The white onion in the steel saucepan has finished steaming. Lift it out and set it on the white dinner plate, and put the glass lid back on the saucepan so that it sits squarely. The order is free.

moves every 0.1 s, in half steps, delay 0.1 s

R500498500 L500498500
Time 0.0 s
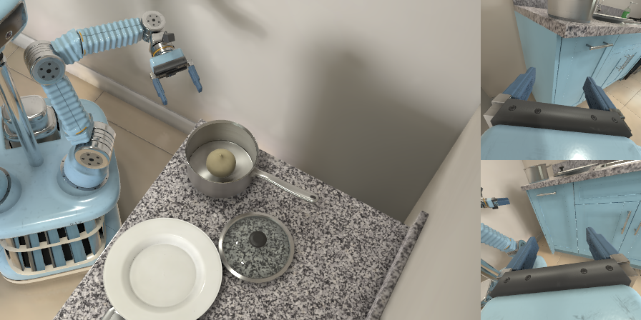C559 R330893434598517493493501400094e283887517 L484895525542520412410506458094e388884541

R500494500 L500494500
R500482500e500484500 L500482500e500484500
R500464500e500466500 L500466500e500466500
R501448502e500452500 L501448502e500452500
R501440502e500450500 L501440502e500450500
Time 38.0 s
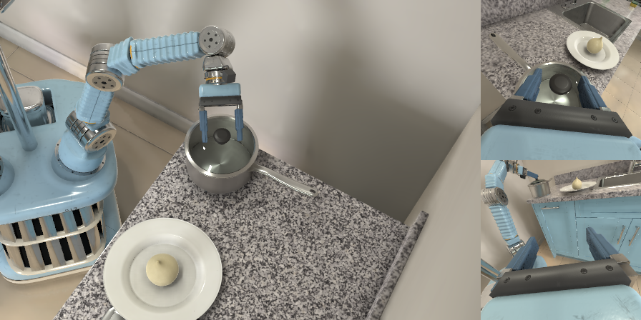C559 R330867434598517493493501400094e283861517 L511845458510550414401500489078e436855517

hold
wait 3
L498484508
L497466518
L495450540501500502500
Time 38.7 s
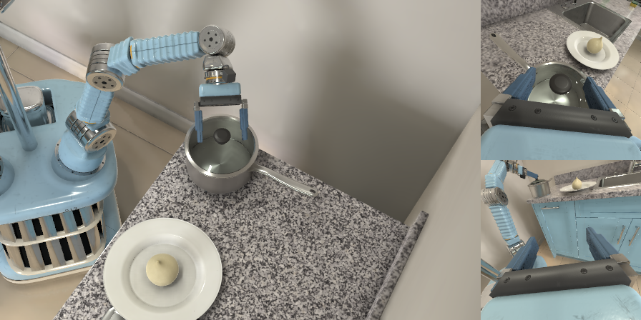C559 R330867434598517493493501400094e283862517 L511844459510550414401500489094e437855517

L494444561503498501500
L494448582
L492456586504498500500
L492466578505498501500
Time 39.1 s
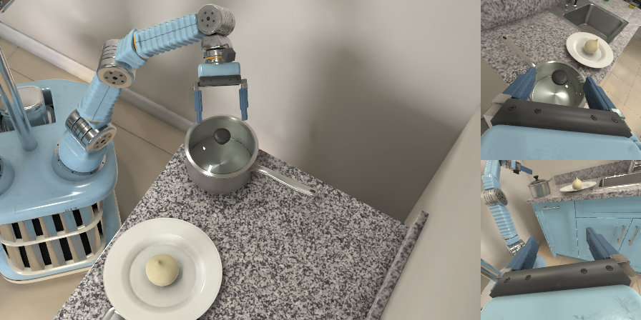C559 R330867434598517493493501400094e283861517 L510836467510551415401500488094e443857523

L493474564
L496482541500498500500
hold
L498496504
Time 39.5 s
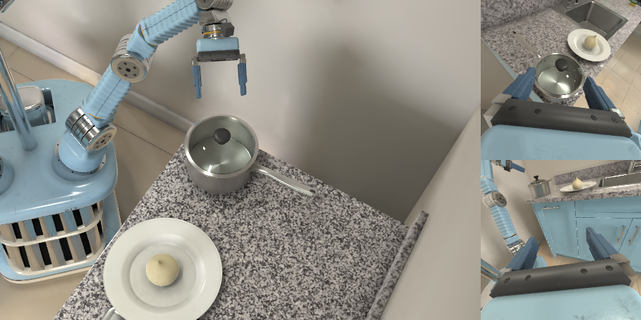C559 R330867434598517493493501400094e283861517 L509830481511553416401500487094e451860530

hold
hold
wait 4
L499498498
hold
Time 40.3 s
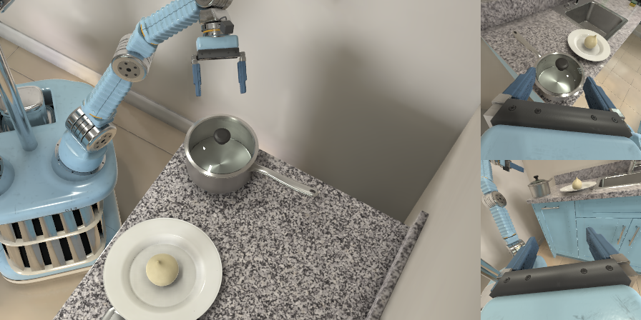C559 R330867434598517493493501400094e283862517 L509830482511553416401500486094e451860530

hold
hold
hold
hold
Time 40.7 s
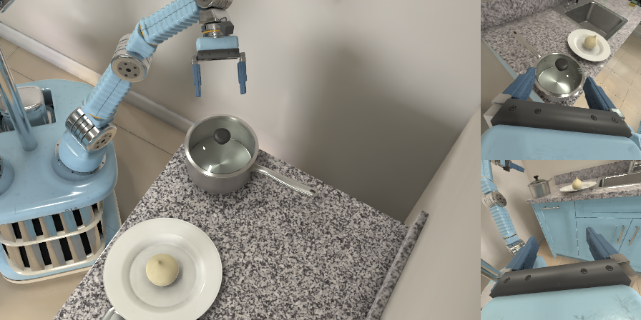C559 R330867434598517493493501400094e283862517 L509830481511553416401500487094e451860530

hold
hold
hold
hold
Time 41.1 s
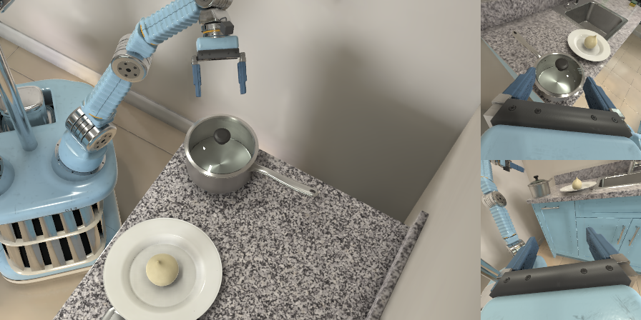C559 R330867434598517493493501400094e283862517 L509830481511553416401500487094e451860530

hold
hold
hold
hold
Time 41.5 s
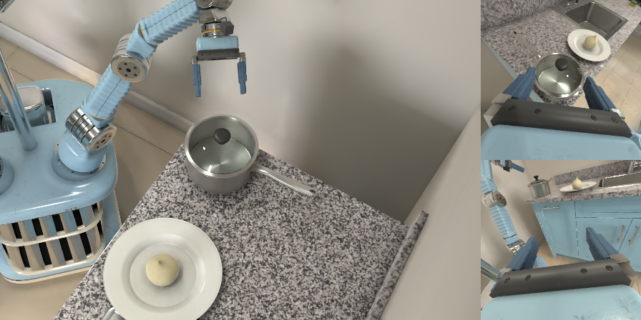C559 R330867434598517493493501400094e283862517 L509830481511553416401500487094e451860530

done
